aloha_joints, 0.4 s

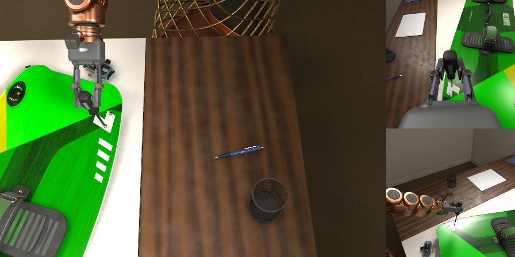R joints -30 13 17 21 65 5 76, 751 303 215, 62 59 -51, 68 -74 -3, 27. Torso joints 519. Camera 954 838 1082, -32 -33 -89, -69 72 -1
[-0.526, 0.221, 0.289, 0.371, 1.138, 0.083, 1.334, 0.28, 0.519]

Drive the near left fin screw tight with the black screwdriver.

[-0.903, 0.174, 0.527, 0.355, 1.053, -0.097, 1.245, 0.01, 0.519]
